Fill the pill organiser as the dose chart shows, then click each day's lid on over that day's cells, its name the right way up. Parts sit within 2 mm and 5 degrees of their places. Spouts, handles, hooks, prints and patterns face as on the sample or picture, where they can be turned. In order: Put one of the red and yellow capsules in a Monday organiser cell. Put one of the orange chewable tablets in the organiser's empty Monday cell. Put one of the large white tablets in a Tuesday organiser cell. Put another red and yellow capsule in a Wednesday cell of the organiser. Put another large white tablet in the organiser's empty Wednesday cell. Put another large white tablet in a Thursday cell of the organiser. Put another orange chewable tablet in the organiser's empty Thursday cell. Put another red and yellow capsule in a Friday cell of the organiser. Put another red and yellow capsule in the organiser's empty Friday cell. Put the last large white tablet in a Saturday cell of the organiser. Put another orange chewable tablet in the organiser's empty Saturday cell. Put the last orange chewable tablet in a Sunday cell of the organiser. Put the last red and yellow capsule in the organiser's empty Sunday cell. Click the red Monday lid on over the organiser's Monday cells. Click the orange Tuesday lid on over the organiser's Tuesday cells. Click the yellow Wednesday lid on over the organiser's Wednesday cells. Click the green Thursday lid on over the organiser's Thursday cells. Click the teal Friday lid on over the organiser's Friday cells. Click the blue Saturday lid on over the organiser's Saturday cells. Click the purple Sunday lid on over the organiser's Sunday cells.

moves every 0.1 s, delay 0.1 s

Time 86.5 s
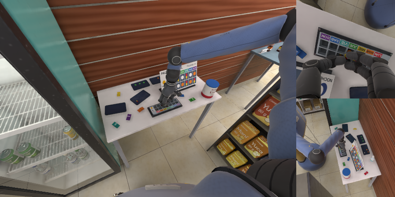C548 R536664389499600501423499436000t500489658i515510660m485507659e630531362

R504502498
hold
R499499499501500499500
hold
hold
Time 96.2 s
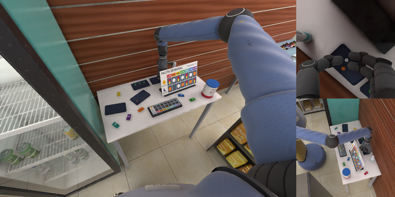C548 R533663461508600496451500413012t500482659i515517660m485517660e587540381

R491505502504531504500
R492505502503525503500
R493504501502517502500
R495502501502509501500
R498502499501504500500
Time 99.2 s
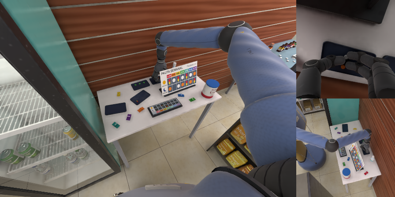C548 R526670461500600500416500446001t500487659i515512661m485509660e591549381

Ri500498499
Rt500502499
hold
hold
R499497499
R499494499e496497501
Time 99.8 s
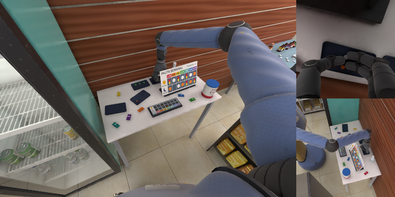C548 R526670461500600500416500446001t500487658i515512660m485510659e591550381

R499491499
R500488499
R500492498
R499496498
hold
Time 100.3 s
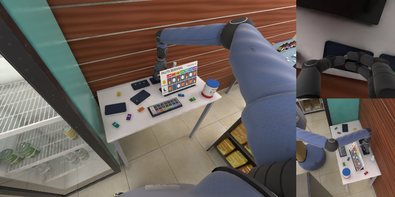C548 R526667461500600500416500446001t500487658i515512660m485510659e591546381

hold
R499489498
R499478497e497484500
R499464493t500501500e499469498
R498453489500501500500e503467496
R498448484500503500500i500499500e506462493
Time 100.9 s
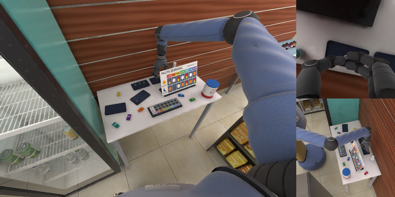C548 R526659459500600500416500446001t500487658i515512660m485510659e592539380

R499448480500504500500e508461491
R500448476500504500500e508458489
R501450472499504499500e511462487
R504453468499505500500e516469486
R507458463499506500500e520467482
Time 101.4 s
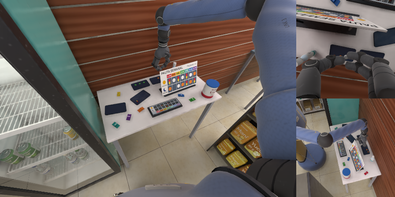C548 R526631449500600501413501451001t500487659i515512660m485510659e600516373

R513469457499506500500e526474480
R517482452499505500500e533488481
R520501451499504500500e536503484
R520515454e534510486
R518528457
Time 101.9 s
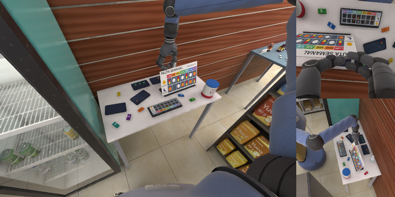C548 R533619426500600501408501460001t500487659i515512660m485510659e617505362

R515534460
R512538464
R510541468
R508544472
R507546474
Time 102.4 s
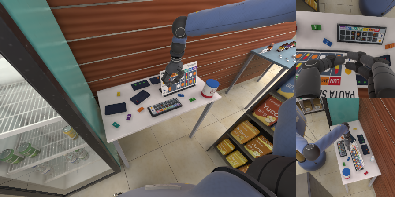C548 R541638405500600501408500460001t500487659i515512660m485510659e631516358

R505545480
R502542486
R500533491
R500523495
R500512498
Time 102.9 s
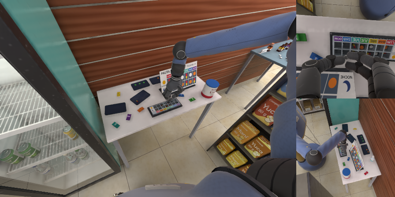C548 R543662396500600500408500460001t500487659i515512660m485510659e633530360

R499505498
R499500499
hold
hold
R500500499
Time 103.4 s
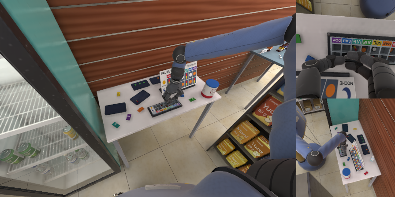C548 R544666396500600500408500460001t500487659i515512660m485510659e633532360

R500501499
Rt500501500
Rt500499500i500501500m500501500
R499499499t500497500i500502500m500503500
Rt500496500i500504500m500504500
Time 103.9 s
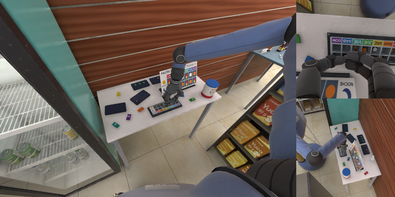C548 R544667396500600500408500460002t500487659i515512660m485510659e633533360

Rt500491500i500509500m500510500
Rt500492500m500509501
hold
hold
hold
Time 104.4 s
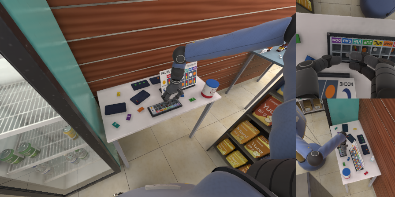C548 R544667396500600500408500460021t500477659i515521660m485520660e633533360

Rm500501500
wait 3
R499489500t500501500i500499500m500499500e499492499
R498477501t500502500e501487497
R494462505501501500500e501483496
R491453510501502500500t500503500i500497500m500497500e500481496
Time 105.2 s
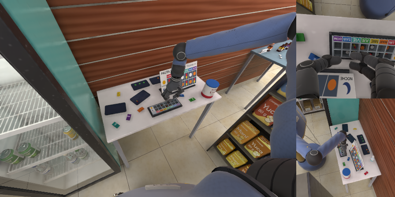C548 R543661397500600500408500460020t500478659i515521660m485521660e633529360

R487447516501503501500t500501500i500499500m500499500e495476497
R485448521502504501500e492476499
R484449526503505501500i500499500m500499500e488477501
R484452529504506501500
R485456534505508501500t500501500
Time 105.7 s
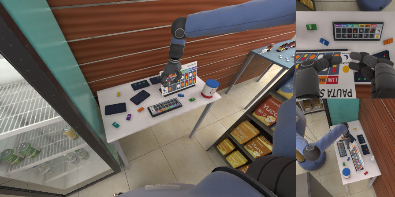C548 R536633408498600505405499467017t500479659i515519660m485519660e630516358

R485461539507509501500
R487471545508510502500i500499500m500499500e484490506
R489483550509512502500e483495508
R492499552510513501500e482505512
R494513552510512501500t500501499e481513515
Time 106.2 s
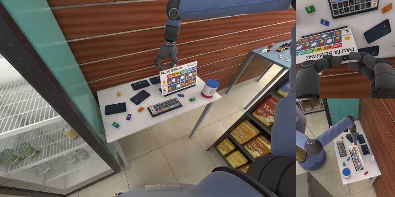C548 R530618433497598518401500486015t500480659i515518660m485518660e622509361

R495525549510511500500m500499500e480519517
R495532545509510500500e479523518
R494539540508508500500t500501500e478527518
R493543536507507500500e478529517
R493547531506506500500
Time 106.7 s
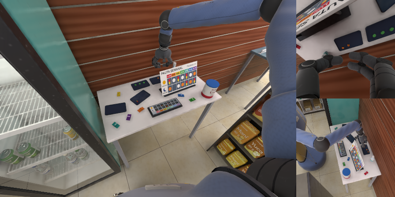C548 R527635459502595531400500505013t500481658i515517660m485517660e609517370

R493549527505504500500
R494549519504502500500
R496545512503502500500e485530510
R498535506e488521507
R498524501502500500500e494517504
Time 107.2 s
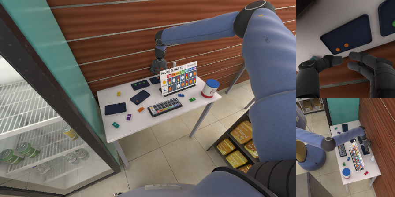C548 R524660471504593536401500512013t500482658i515517660m485517660e598533377

R500514499
R499506499
hold
hold
hold
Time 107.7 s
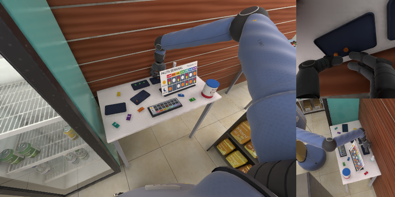C548 R524666472504593537401500512013t500482658i515517660m485517660e597537378

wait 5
R500501498
R501503497
R501504498
R500503499
R501501499
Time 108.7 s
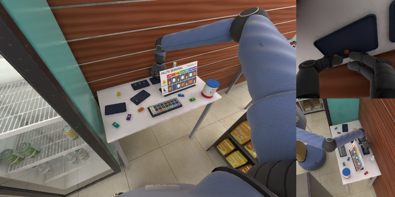C548 R525667471504593537401500512013t500482658i515517660m485517660e597539378

R502498499
R503497499
R504498498
R505498498
R506498498
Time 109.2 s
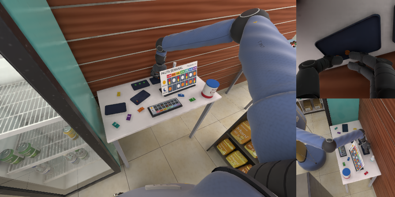C548 R526668471504593537401500512013t500482658i515517660m485517660e598539378

R506498499
R505498499
R501496499
R499494498
R498494497497499500500
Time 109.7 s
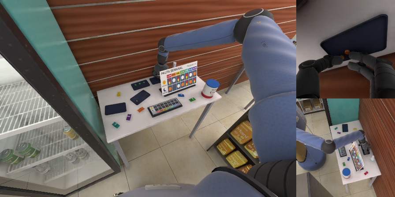C548 R529668471504593537401500512013t500482658i515517660m485517660e601539377

R499494495493497500500
R498495493488494501500
R498496492484493501500e481499506
R498499491482493500500
R498500492483493500500
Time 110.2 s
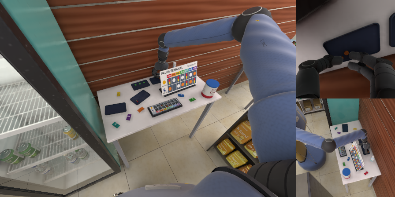C548 R528666468501598522400500504013t500482658i515517660m485517660e597537378

R498501493487494500500
R499501495491496499500
R499501496495498499500
R499501498
hold
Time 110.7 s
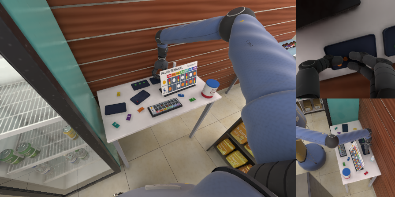C548 R528667464500600500400500495013t500482658i515517660m485517660e587538381

hold
R499498499
hold
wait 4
R500498498
hold
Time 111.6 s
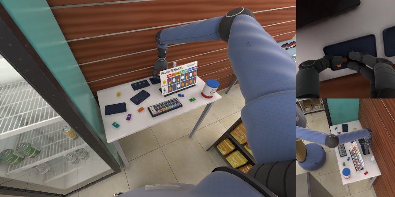C548 R528668464500600500400500495013t500482658i515517660m485517660e586539381

R500498499
hold
hold
R499501498
R499503498
R500504499
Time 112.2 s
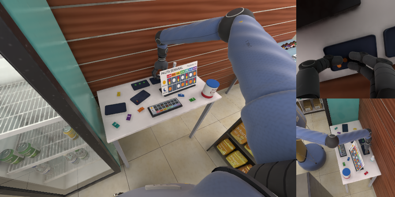C548 R528668464500600500400500495013t500482658i515517660m485517660e587539381

R500503499t500503500i500496500m500496500
R499502499t500504500i500495500m500495500
R499501499t500504500i500495500m500495500
Rt500504500i500495500m500495500
Rt500498500i500495500m500501500
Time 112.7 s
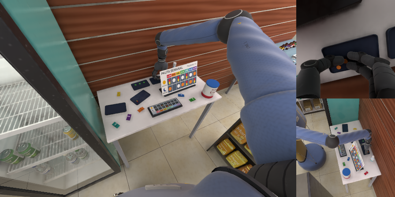C548 R528670464500600500400500495005t500485658i515513660m485513660e586541382

Ri500495500
Rt500501499i500500499m500498499
Rt500503499i500501499m500497499
hold
hold
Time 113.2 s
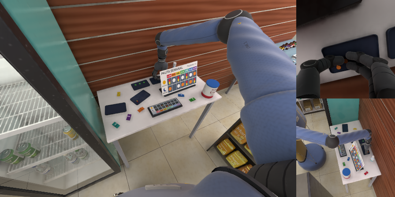C548 R528670464500600500400500495003t500485658i515509659m485512660e586541382

hold
R500497498
R499494498
R499491499
R499488499
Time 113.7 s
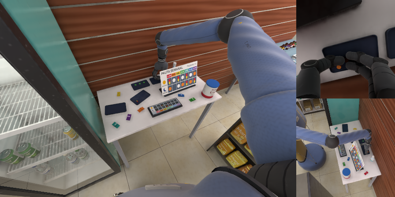C548 R528669464500600500400500495001t500486658i515510659m485511659e587540381

Rt500501500m500499500
Rt500502501i500498501m500498501
R499498499t500504501i500497501m500497501
Rt500504501
Rt500499500i500501500m500500499
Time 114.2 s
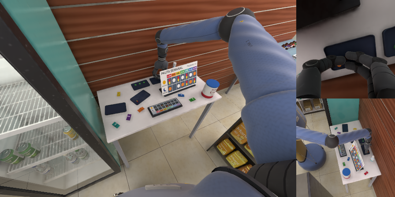C548 R528667464500600500400500495000t500489658i515508660m485508660e587539381

Rm500502500
Rt500495500i500506500m500506500
Rt500494500i500508500m500508500
Rt500494500i500507500m500507500
hold
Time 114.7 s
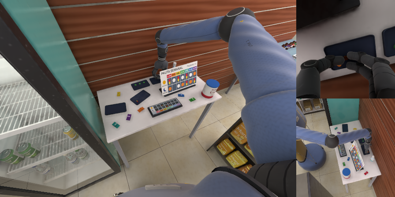C548 R528667464500600500400500495007t500484658i515514660m485514660e587539381

hold
R499500496
R499502494
R499503495
R499503498
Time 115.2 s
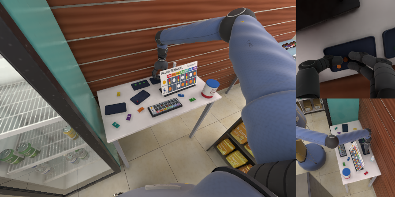C548 R528668463500600500400500495013t500481658i515517660m485517660e588539381

R499503499
R499503499t500505500i500496500m500496500
R499502498t500506500i500495500m500495500
R499501498i500495500m500495500
Rt500499500i500495500m500499500
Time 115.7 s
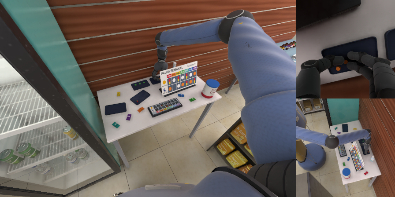C548 R528670463500600500400500495006t500486659i515513660m485514660e587541381

Ri500495500
R500500499t500500499i500501500
Rt500502499i500500499m500498499
Rt500503499m500497499
hold
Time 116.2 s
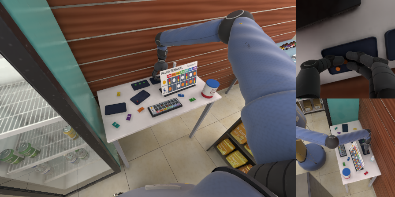C548 R528670463500600500400500495004t500485658i515510659m485514660e587541381

hold
hold
R500497499
R500494499
R499491499
